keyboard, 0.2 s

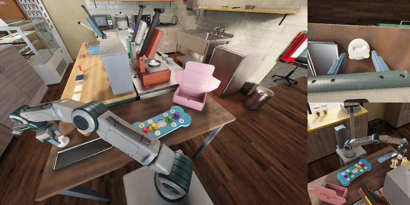R -574 580 295, 0 100 0, -49 0 87, 62. Base. Camera 638, 0 69 72, 100 0 0

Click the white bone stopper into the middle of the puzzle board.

> f12 w1
